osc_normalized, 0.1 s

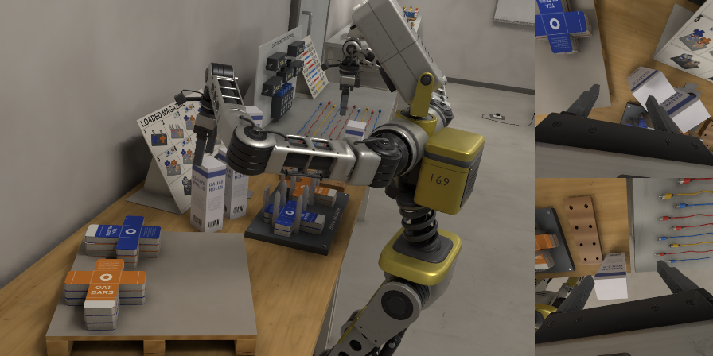R 410 -429 243, 0 0 -100, 40 -92 0, 110. L 482 277 248, 14 5 -99, 32 -95 0, 82. Base. Camera -298 1323 771, 45 -80 -40, -85 -52 9

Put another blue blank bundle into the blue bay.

[0.000, 0.000, 0.000, 0.000, 0.000, 0.000, -0.99, 0.051, 0.134, -0.019, 0.002, -0.019, 0.044, -0.48, 0.000, 0.000, 0.000]
